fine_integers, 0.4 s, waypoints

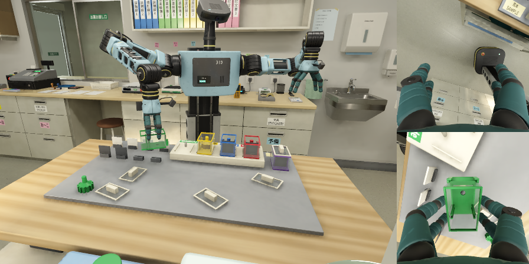R 458 -301 985, 0 -1 -100, 99 12 0, 52, tips 19 -34 131, 19 35 131, -19 34 131, -19 -34 131. L 301 420 1110, 0 0 -100, 0 -100 0, 112, tips 19 66 131, 19 -66 131, -19 -66 131, -19 66 131. Base. Camera 1290 -266 1281, -93 16 -34, 17 99 0
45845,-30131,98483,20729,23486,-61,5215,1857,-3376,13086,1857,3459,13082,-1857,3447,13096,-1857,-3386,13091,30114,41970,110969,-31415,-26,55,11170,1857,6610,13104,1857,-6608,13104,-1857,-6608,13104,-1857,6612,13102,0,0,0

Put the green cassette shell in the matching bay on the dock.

42536,-19742,98444,8511,30290,21,3743,1857,-2010,12835,1857,1125,12590,-1857,1057,12578,-1857,-998,12481,30106,41952,110977,-31417,-33,35,11170,1857,6611,13104,1857,-6608,13104,-1857,-6608,13104,-1857,6615,13101,-11,-22,0
